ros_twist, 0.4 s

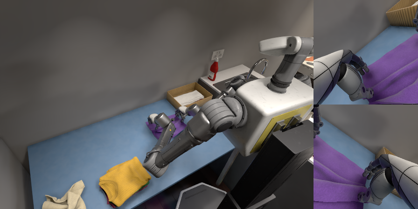R 569 52 48, 12 0 -99, 99 4 12, 45, tips 14 21 134, 25 82 136, 7 82 136, -12 82 131. L 567 265 49, 12 0 -99, -99 -4 -12, 45, tips 14 -20 134, 25 -81 135, 7 -81 135, -11 -81 132. Base. Camera -290 675 1081, 68 -33 -66, -39 -92 5

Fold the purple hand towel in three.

right_twist: {linear: {x: 0.064, y: 0.002, z: 0.020}, angular: {x: 0.01, y: 0.14, z: 0.00}}
right_gripper: {position: 0.045}
right_thumb: {thumb_x: 0.000, thumb_y: 0.000, thumb_z: 0.000}
right_index: {index_x: 0.000, index_y: 0.000, index_z: 0.000}
right_middle: {middle_x: 0.000, middle_y: 0.000, middle_z: 0.000}
right_ring: {ring_x: 0.000, ring_y: 0.000, ring_z: 0.000}
left_twist: {linear: {x: 0.063, y: 0.001, z: 0.021}, angular: {x: 0.00, y: 0.15, z: 0.00}}
left_gripper: {position: 0.045}
left_thumb: {thumb_x: 0.000, thumb_y: 0.000, thumb_z: 0.000}
left_index: {index_x: 0.000, index_y: 0.000, index_z: 0.000}
left_middle: {middle_x: 0.000, middle_y: 0.000, middle_z: 0.000}
left_ring: {ring_x: 0.000, ring_y: 0.000, ring_z: 0.000}
cmd_vel: {linear: {x: 0.000, y: 0.000}, angular: {z: 0.000}}
